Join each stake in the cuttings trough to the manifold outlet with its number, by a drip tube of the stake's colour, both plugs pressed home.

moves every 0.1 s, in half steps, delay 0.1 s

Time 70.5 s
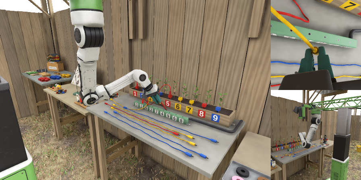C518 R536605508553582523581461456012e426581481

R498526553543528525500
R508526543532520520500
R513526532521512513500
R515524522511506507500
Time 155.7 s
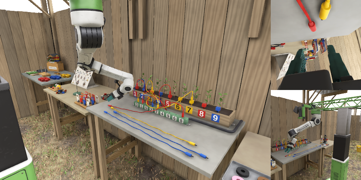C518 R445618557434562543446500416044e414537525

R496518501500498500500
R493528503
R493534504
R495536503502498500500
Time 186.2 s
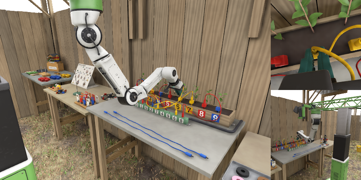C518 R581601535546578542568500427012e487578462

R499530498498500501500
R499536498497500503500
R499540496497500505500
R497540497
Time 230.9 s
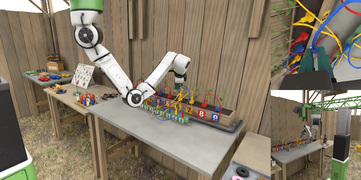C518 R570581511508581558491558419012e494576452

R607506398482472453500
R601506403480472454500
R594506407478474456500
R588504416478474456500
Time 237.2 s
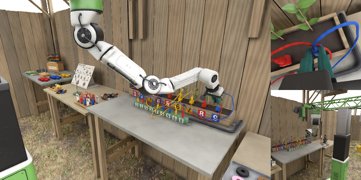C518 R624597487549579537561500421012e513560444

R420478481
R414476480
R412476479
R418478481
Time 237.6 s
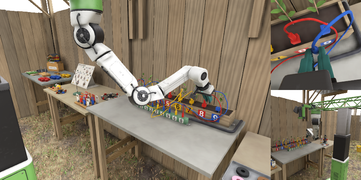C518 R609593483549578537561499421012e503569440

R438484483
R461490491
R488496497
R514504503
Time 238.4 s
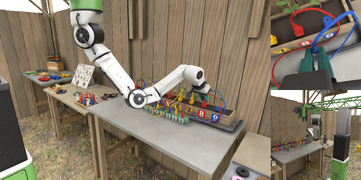C518 R607593482549579537561500421012e498573440

R574520518500500500500
R572518517
R566516518500500500500
R556514513
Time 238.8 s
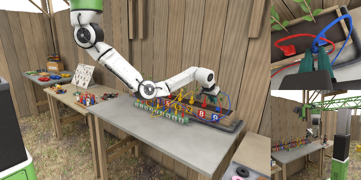C518 R622597486548579537561500421012e510563442

R537508509
R519504505
hold
hold
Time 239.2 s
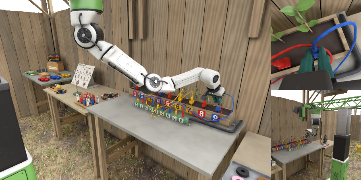C518 R629599488548579537561500421012e517555446

hold
hold
hold
hold
R500502500
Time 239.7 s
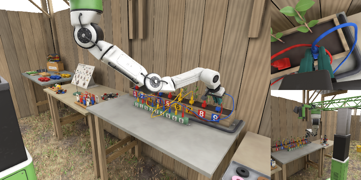C518 R629599488548579537561500421012e517555446

R500508498500500502500
R500512498
R500514500
R498516501
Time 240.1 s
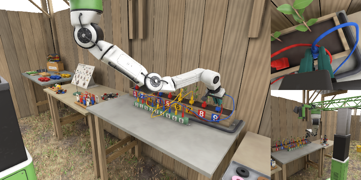C518 R629601487548580537561500421012e518555447

R498518500
R499524498498500501500
R499530498
R499538498
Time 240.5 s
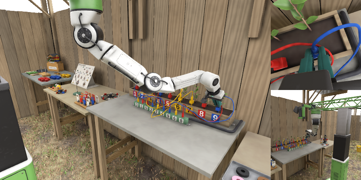C518 R629604488548579537561500421012e518555447

R499540496497502503500
R495542497
R490544498
R493544496
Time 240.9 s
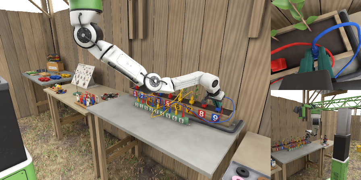C518 R629604488549578538561500421012e517555447

R497544495
R495544495
R493540496
R493522496
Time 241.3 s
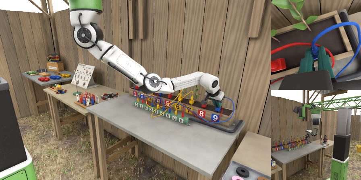C518 R629605488550578538561500421012e517556447

R495506497496502507500
R495502497
hold
R497502495497500503500
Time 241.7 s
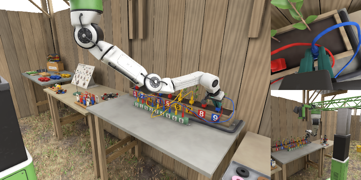C518 R629605488549579537561500421012e517556447

hold
hold
R497502497498500501510
R497502497498500501509
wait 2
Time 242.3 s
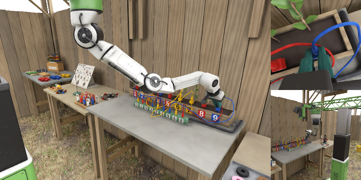C518 R629605488549579537561500421012e517556448

hold
hold
hold
R500496500
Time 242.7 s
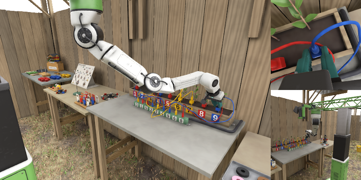C518 R629605487548580536561500421021e517555448

R500494500502500500500
R500494500502500499500
R500494500
R500496500
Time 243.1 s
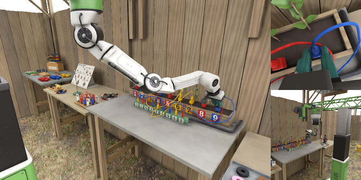C518 R629604487548579537561500421021e517556447

R500496500500500498500
R500498500500500498479
hold
hold
hold
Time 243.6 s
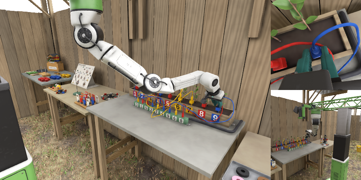C518 R629604487549579537561500421021e517556447

hold
hold
hold
hold
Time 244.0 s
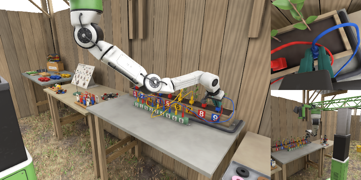C518 R629604487549579537561500421012e517556447

R500502500
R498512500500500502500
R497522497
R499532496497500503500
R499540496
R495542497
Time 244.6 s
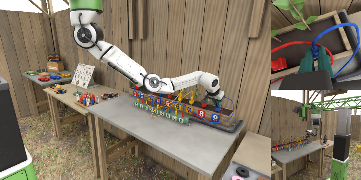C518 R629604487549578538561500421012e517556447

R490544498
R493544496
R497546495
R495546495
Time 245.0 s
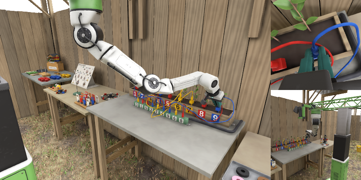C518 R629604488551577539561499421012e516557447

R493542496
R492528498
R494512499496502509500e507492497
R497510497496500507500
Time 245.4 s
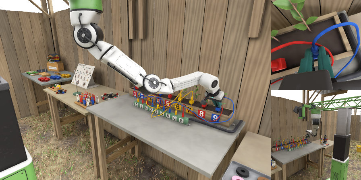C518 R629604488550577539561500421013e516557447

hold
hold
R499502498498500501500
R499494498500500502500
R500486498
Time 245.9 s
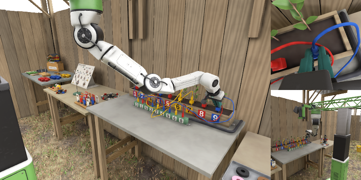C518 R629604488549578538561500421012e517556446

R500478498500500500500
R500470498
R500462498
R502458500
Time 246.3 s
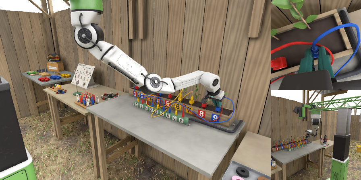C518 R629604487547580537561501421013e517556446

R502468500
R498498500
hold
hold
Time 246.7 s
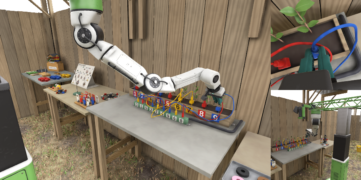C518 R629598487549579538561500421012e517556445

hold
R492498498
R481494495
R457490490
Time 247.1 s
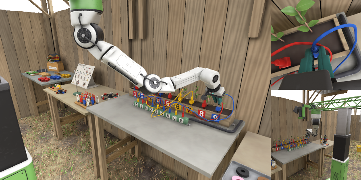C518 R628598487549579538561500421012e517556445

R436484485
R421478479
R415476478
R412476479
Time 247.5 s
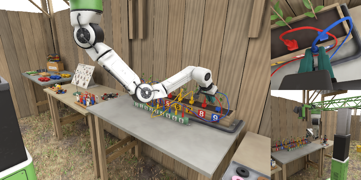C518 R614594484549578538561500421012e507566441

R418478481
R438484485
R461490491
R488496497
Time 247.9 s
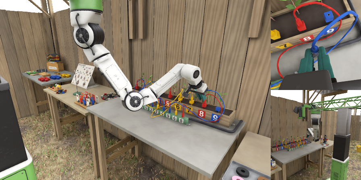C518 R599590480549578538561500421012e494575439

R512504503
R539510509e532478495
R556516513500500502500e546468497
R566516516e555462503
